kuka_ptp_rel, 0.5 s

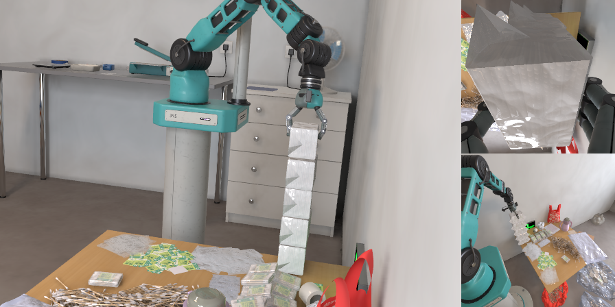R joints -57 49 85 12 38 -43, 387 458 397, 21 1 -98, -2 100 0, 70, tips 0 -45 122, 19 39 123, 0 40 123, -19 40 123. Camera 1826 541 647, -96 -20 -22, -22 97 7

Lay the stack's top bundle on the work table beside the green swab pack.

PTP_REL {A1 -0.06, A2 -2.24, A3 -0.74, A4 0.56, A5 2.92, A6 -0.81}
GRIP(55.1)
